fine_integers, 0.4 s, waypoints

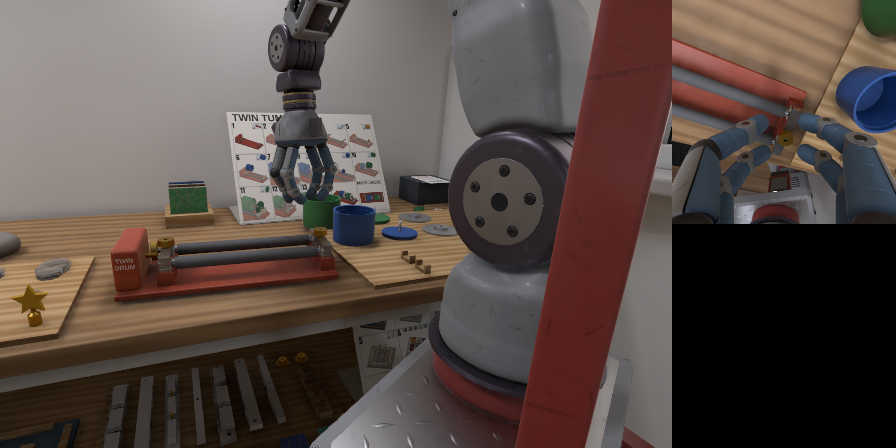R 705 -113 130, -12 3 -99, -18 -98 -1, 29, tips 18 -23 147, 18 23 147, -18 22 146, -18 -22 146. Base. Camera 205 420 290, 60 -75 -28, -78 -63 3
70452,-11293,12974,-31071,2757,1895,2931,1827,-2279,14688,1842,2252,14650,-1842,2206,14614,-1842,-2237,14608,0,0,0

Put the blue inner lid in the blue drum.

65327,-25747,11893,-31075,2668,2391,2966,1832,-2278,14693,1842,2280,14707,-1842,2238,14623,-1842,-2249,14603,0,-4,0
